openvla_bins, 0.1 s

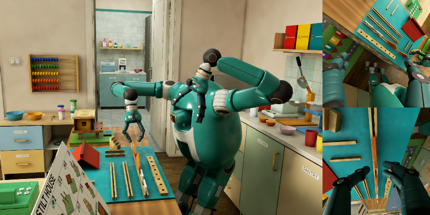R -139 165 1506, 9 99 -8, 98 -7 20, 28, tips 0 -23 145, 12 22 147, -12 22 147. L 103 13 1187, -41 88 22, -64 -45 62, 126, tips 0 75 145, 12 -73 147, -12 -73 147. Base. Camera 578, 3 -98 -21

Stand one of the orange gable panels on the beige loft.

128 135 130 128 128 128 40 128 130 128 128 125 128 128 126 128 128 128 128 128 128 128 255 128 128 128 128 128 128 128 128 128 128 128 128
